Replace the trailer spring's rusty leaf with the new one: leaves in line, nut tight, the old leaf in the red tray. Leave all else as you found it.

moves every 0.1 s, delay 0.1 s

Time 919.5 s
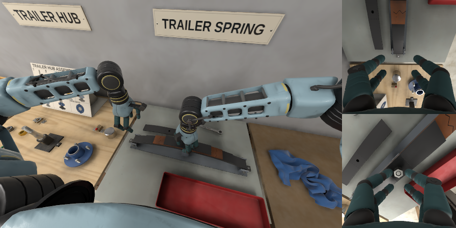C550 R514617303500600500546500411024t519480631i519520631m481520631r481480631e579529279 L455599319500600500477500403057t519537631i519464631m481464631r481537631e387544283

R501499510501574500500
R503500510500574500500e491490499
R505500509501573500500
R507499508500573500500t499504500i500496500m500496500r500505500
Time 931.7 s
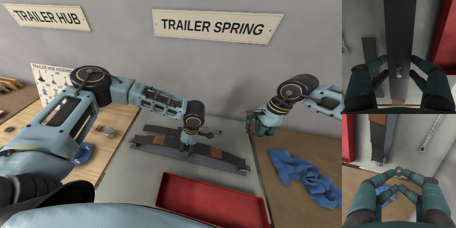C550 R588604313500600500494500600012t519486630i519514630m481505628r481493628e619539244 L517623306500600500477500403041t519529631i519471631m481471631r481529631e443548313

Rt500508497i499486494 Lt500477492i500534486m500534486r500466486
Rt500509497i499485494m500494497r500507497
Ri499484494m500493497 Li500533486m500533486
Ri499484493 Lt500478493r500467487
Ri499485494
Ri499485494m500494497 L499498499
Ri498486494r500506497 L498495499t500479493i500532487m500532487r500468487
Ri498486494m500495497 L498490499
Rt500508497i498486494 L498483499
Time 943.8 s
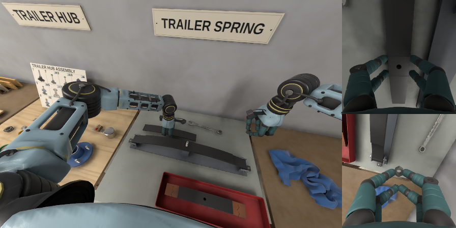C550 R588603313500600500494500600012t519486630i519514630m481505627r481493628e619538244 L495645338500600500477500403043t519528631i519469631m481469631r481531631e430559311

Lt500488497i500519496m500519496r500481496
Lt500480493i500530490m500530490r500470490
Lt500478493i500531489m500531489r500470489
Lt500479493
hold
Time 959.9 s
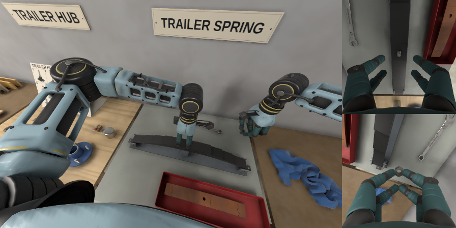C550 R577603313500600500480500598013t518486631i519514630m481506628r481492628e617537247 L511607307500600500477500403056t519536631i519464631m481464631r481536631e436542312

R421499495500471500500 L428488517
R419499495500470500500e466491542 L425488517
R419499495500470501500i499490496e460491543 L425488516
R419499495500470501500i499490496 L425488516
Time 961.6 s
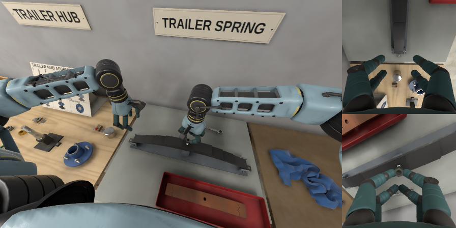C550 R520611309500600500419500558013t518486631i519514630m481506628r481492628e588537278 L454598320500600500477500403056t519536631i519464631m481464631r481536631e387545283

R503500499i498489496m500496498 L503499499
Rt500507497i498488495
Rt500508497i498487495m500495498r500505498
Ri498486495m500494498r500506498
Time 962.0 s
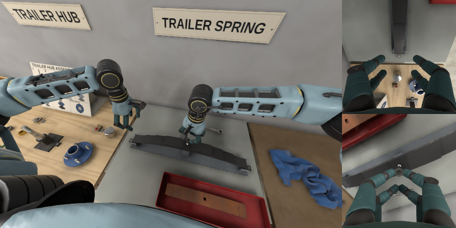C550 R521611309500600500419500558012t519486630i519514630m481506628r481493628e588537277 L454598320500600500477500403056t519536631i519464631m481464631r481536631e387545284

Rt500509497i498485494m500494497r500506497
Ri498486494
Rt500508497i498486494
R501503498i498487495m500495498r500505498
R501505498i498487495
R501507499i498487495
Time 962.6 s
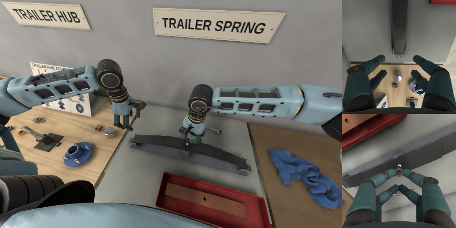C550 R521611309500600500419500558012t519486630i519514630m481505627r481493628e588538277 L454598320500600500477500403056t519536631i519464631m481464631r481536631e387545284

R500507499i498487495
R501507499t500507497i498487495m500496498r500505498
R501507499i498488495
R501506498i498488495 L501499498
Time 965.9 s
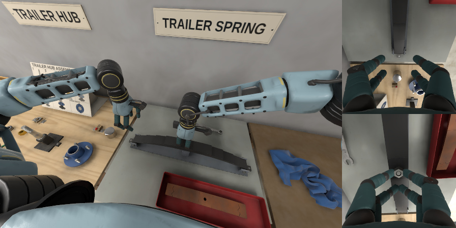C550 R514616307500600500461500408012t519485630i519514630m481506628r481493628e576526279 L455598320500600500477500403056t519536631i519464631m481464631r481536631e388545284

R511500506500574500500e493487496
R509500503500551500500t500504499i499494498m500498499r500502499
R503500498500505500500t500501500i500499500m500499500r500501500
R497500494500460500500t500498500i500502500m500502500r500498500
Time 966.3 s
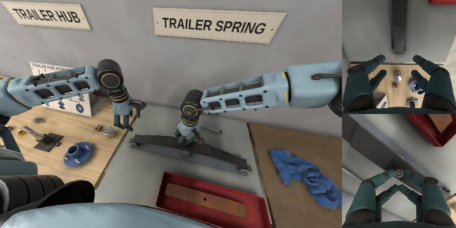C550 R516616310500600500409500459013t518485630i519514631m481506628r481492628e574522277 L455598320500600500477500403056t519536631i519464631m481464631r481536631e388545284

R494500491500435500500t500495500i500503500m500504500r500496500
R494500490500427500500i500503499m500504500r500496500
R495500489500426500500
R498500488500426501500t500499500i500501500m500506501r500496501
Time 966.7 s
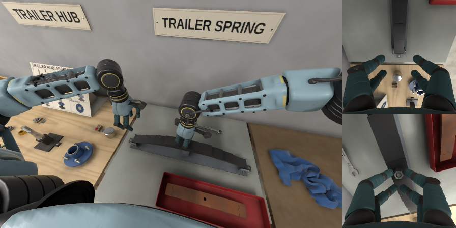C550 R514616307500600500460500409021t518481631i519518630m481509628r481489628e575525279 L455598320500600500477500403056t519536631i519464631m481464631r481536631e387545284

R501500487500426501500i500501500m500508502r500494502e509508500
R503499487500426500500i500501501m500508502r500494502
R506499488500426500500m500506502r500495502
R508500490500426500500m500504501r500496501
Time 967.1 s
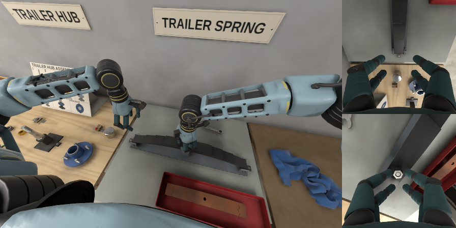C550 R514616303500600500547499412023t518480631i519519631m481517630r481483630e578528279 L454598320500600500477500403056t519536631i519464631m481464631r481536631e387545284

R510500492500426500500
R511500494500427500500i500501500
R512499496500427500500e513506496
R512500499500426500500e513506496
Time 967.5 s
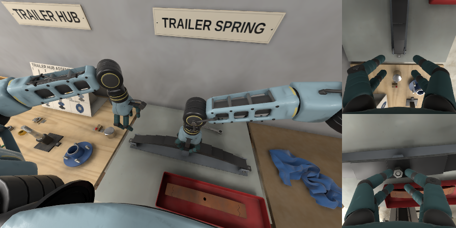C550 R517616301501600500598499481023t518480631i519520631m481519631r481481631e583532278 L454598320500600500477500403056t519536631i519464631m481464631r481536631e387545284

R512500501500426500500e512506496
R511500504500426500500e511508497
R510499506500426500500e509508498
R508499508500426500500e506508499
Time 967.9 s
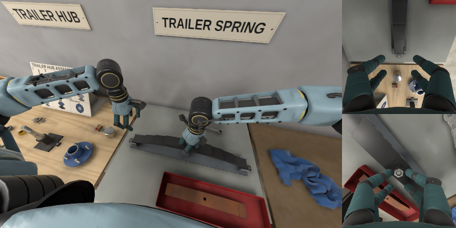C550 R521616302500600500576500565024t518480631i519520631m481519631r481480631e588534277 L454598320500600500477500403056t519536631i519464631m481464631r481536631e387545284

R506500510500426500500e504508500
R503500510500426500500e502508501
R500500511500426500500e498508503
R497500510500426500500t500504500i500495500m500496500r500504500e496508504
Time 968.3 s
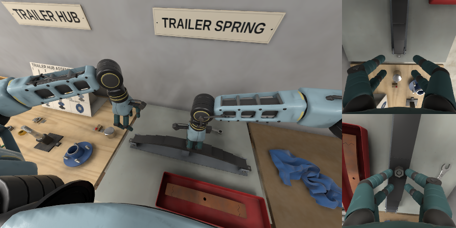C550 R522616306500600500496500600024t518480631i519520631m481520631r481480631e589536277 L454598320500600500477500403056t519536631i519464631m481464631r481536631e387545284

R495500509500426500500e493507505
R495499507500438500500i500495500r500504500
R497499503500461500500t500499500i500499499m500500501r500501500
Rt500502499i500494497m500495498r500505498
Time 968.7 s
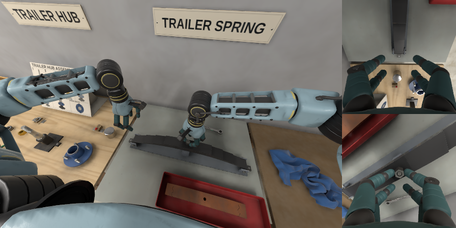C550 R521616309500600500424500565017t518484631i519517631m481516631r481484631e588539278 L454598320500600500477500403056t519536631i519464631m481464631r481536631e387545284

Rt500508497i500486494m500488495r500512495
Rt500513495i500479491m500480491r500519491
Ri500479490r500516492
R502499497500511500500t500512495i500478490m500488494r500512494
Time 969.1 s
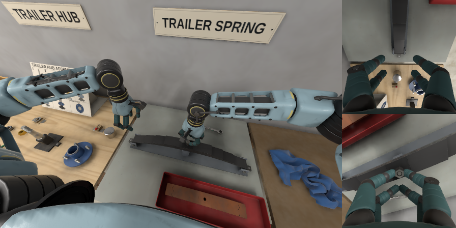C550 R521616309500600500419500558012t518487629i519515630m481506627r481494627e587539278 L455598320500600500477500403056t519536631i519464631m481464631r481536631e387545284

R505499494500535500500m500489495r500511495
R507499491500557500500t500511496i500479491r500510496
R506499489501569500500m500490496
R504499487501573500500e504491496
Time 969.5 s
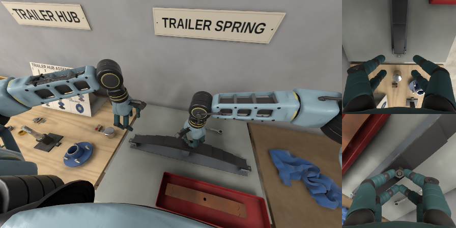C550 R522616307500600500452500588011t518487629i519515630m481506627r481494627e588539277 L455598320500600500477500403056t519536631i519464631m481464631r481536631e387545284

R502500487500574500500t500510496i500481492m500492496r500508496e502490497
R500500487500574501500t500509497i500482493m500493497r500507497
R497500488500574500500t500508497i500484493m500494497r500506497
R495500489500574500500i500485494m500495498r500505498
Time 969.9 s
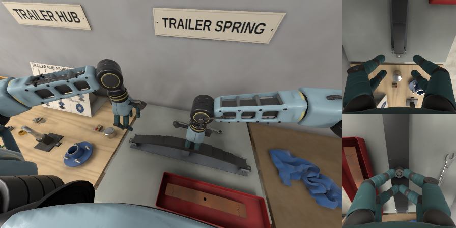C550 R522616304500600500538500592012t518487630i519515631m481506628r481494627e589536276 L455598320500600500477500403056t519536631i519464631m481464631r481536631e387545284

R493500491500574500500t500507497i500486494m500496498r500504498
R491500493500574500500e490492503
R490500495500574500500i500487495m500497498e486491504
R490500498500574500500m500496498e486491504
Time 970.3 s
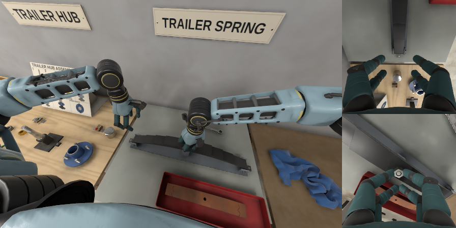C550 R519616301500600500596500528012t518486630i519514630m481506628r481494628e587534277 L455598320500600500477500403056t519536631i519464631m481464631r481536631e387545284

R490500500500574500500t500509497i500486495m500495498r500505498e486493504
R490500503500574500500t500510496i500486494m500493497r500506497e486494504
R492500505500574500500e486493503
R493500507500574500500t500510497m500494497
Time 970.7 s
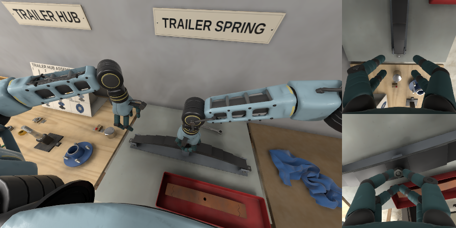C550 R515616302500600500581499442012t518485630i519513630m481506628r481494627e582531278 L455598320500600500477500403056t519536631i519464631m481464631r481536631e388545284

R496500509500574500500
R498500510500574500500
R501500511501575500500
R504500510501575500500t500509497i500487495m500495498r500505498
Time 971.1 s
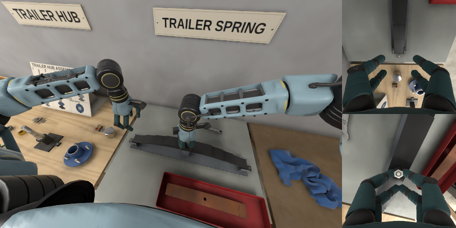C550 R513616305500600499506499400012t518485630i519513630m481506628r481494627e578528279 L455598320500600500477500403056t519536631i519464631m481464631r481536631e388545284

R506500509500574500500e492489498
R508500508500574500500t501508497i500488495m500497498r500504498
R510500506500574500500t501507497i500489495r500503498
R508500503500552500500t500504498i500493497m500498499r500502499
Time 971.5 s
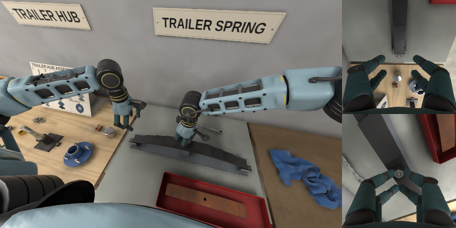C550 R515616309500600500425500434012t518486630i519514631m481506628r481494628e575524278 L455598320500600500477500403056t519536631i519464631m481464631r481536631e388545284

R502500499500504500500t499500500i500499500m500499500r500501500
R496500494500460500500t500498500i500501500m500502500r500498500
R493500491500435500500t500496500i500503500m500504500r500496500
R494500490500427500500t500496500i500503499r500496500
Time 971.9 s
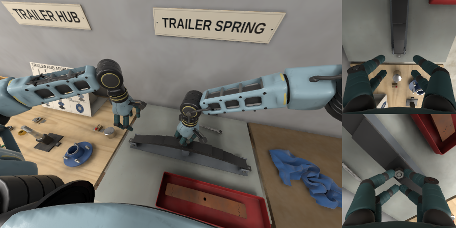C550 R515616309500600500424500435016t518484630i519516631m481508628r481492628e575524278 L455598320500600500477500403056t519536631i519464631m481464631r481536631e387545284

R496499489500426500500
R498499488500426500500i500501500
R500500487500426501500i500501501m500505502r500495502e508507500
R503500487500426500500t501499501i500501501m500507503r500493503
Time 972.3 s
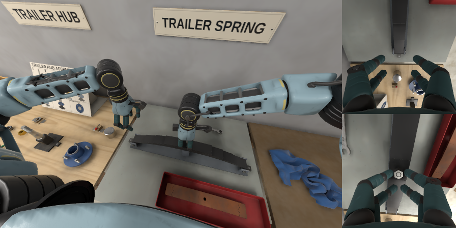C550 R513616305500600500504500400021t518481630i519519630m481511628r481489628e577528279 L455598320500600500477500403056t519536631i519464631m481464631r481536631e387545284

R506499488500426500500m500507503r500493503
R508499490500426500500i500501500m500506502r500495502
R510500492500426500500r500497501
R511500494500427500500r500498500
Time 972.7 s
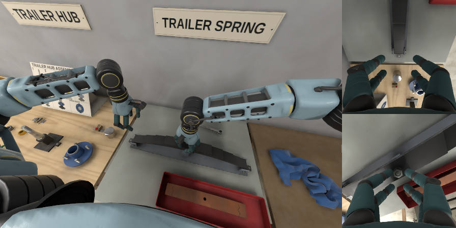C550 R515616302501600500574500432023t519480631i519519631m481517631r481483631e581530279 L455598320500600500477500403056t519536631i519464631m481464631r481536631e387545284

R512500497500427500500e515507496
R512500499500426500500r500499500e513506496
R512500501500426500500r500499500e512505496
R511499504500426500500
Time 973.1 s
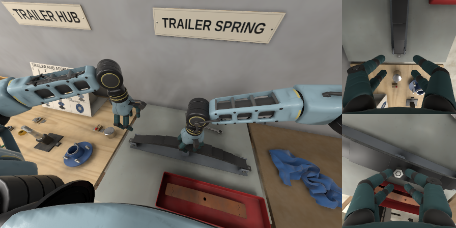C550 R519616301500600500597500526024t519480631i519520631m481519631r481481631e586533277 L454598320500600500477500403056t519536631i519464631m481464631r481536631e387545284

R510499506500426500500
R508500508500426500500
R506500509500426500500
R503500510500426500500e501506501
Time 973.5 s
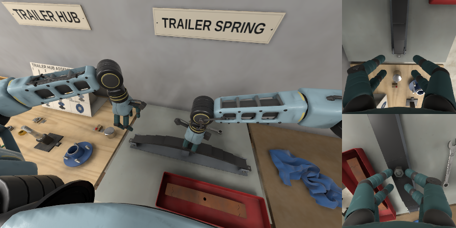C550 R522616304500600500540500592024t519480631i519520631m481519631r481480631e589536277 L454598320500600500477500403056t519536631i519464631m481464631r481536631e387545284

R500499511500426500500
R498499510500426500500t500505500i500495500m500495500r500505500
R495500509500426500500
R495500507500438500500t500505500i500495500m500495500
